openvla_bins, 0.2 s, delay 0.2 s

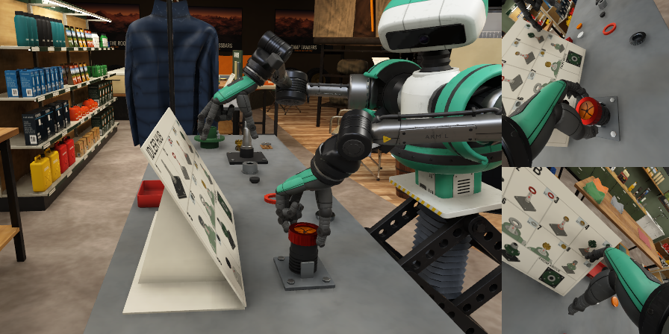R -51 -76 961, -2 96 27, -99 2 -14, 96, tips 15 -12 123, 23 106 124, 6 106 125, -10 40 66, -21 39 60. L 97 115 745, -3 97 26, 60 22 -77, 62, tips 15 -8 125, 24 -85 125, 6 -85 125, -10 -40 66, -21 -39 60. Base. Camera 1249, 2 -96 -27

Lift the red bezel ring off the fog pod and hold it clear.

128 128 128 128 128 128 255 128 128 128 128 128 128 128 128 128 128 128 128 128 128 128 128 128 128 128 116 124 99 128 125 128 128 133 128 128 133 128 128 128 128 128 128 128 128 128 128
